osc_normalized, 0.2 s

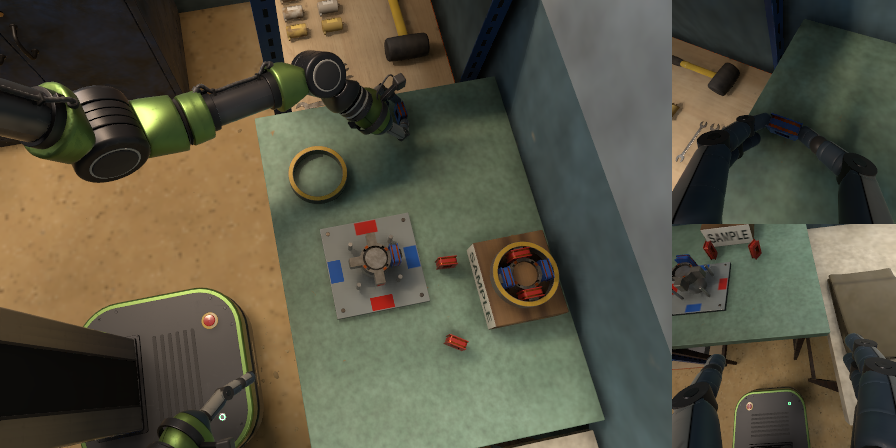R 340 -154 129, 64 0 -77, 0 -100 0, 126, tips 0 -75 146, 12 74 147, -12 74 147. L 688 361 28, 57 27 -77, 34 -94 -8, 34, tips 0 23 146, 12 -22 149, -12 -33 146. Base. Camera 468 -118 982, 6 28 -96, 98 -20 0

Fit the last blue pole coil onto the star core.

[0.000, 0.000, 0.000, 0.000, 0.000, 0.000, -1.00, 0.000, 0.000, 0.000, 0.000, 0.000, 0.000, 0.000, 0.000, 0.000, 0.000, 0.000, 0.000, 0.000, 0.000, 0.000, 0.71, 0.000, -0.007, -0.003, 0.000, 0.000, 0.000, 0.000, 0.000, 0.000, 0.000, 0.000, 0.000]
